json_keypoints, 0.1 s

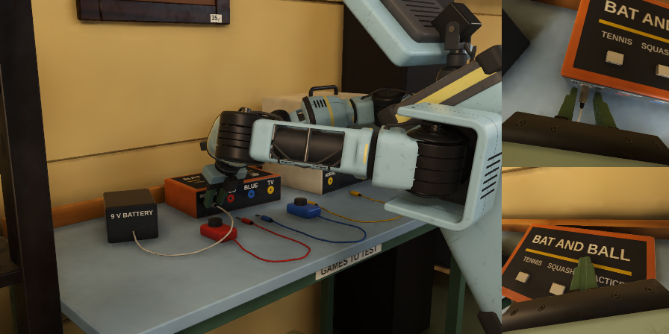R 790 -46 95, 72 16 -68, 22 -98 -1, 0. L 709 120 49, 50 -10 -86, -20 -98 0, 30. Base. Camera -250 1071 451, 64 -74 -22, -76 -65 -1
{"right": {"points": [703.5, -65.2, 176.6, 787.4, -35.8, 95.5, 791.8, -55.3, 95.3]}, "left": {"points": [649.1, 132.1, 152.4, 704.4, 95.2, 49.3, 714.4, 144.7, 49.3]}, "base": [0.0, 0.0, 0.000]}

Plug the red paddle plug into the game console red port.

{"right": {"points": [705.6, -65.1, 160.1, 786.6, -36.4, 75.8, 791.0, -56.3, 75.7]}, "left": {"points": [650.0, 132.4, 153.2, 705.1, 95.5, 50.0, 715.1, 145.0, 50.0]}, "base": [0.0, -0.1, 0.000]}
